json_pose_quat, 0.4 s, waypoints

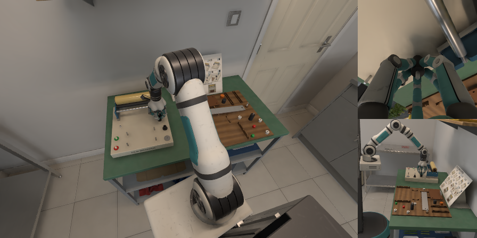R 623 -17 97, 0 0 -100, -28 -96 0, 22, tips 0 -19 146, 19 -5 146, 11 16 146, -11 15 147, -17 -6 146. Base. Camera 11 152 819, 57 -29 -77, -45 -89 0
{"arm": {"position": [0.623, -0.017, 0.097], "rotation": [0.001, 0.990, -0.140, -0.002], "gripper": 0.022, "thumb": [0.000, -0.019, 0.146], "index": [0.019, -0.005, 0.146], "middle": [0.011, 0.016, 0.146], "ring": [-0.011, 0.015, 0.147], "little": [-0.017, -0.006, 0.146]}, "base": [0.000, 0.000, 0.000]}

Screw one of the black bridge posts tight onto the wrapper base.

{"arm": {"position": [0.624, -0.017, 0.099], "rotation": [0.001, 0.842, -0.539, -0.003], "gripper": 0.023, "thumb": [0.000, -0.020, 0.146], "index": [0.019, -0.006, 0.146], "ring": [-0.011, 0.015, 0.146], "little": [-0.019, -0.006, 0.146]}}
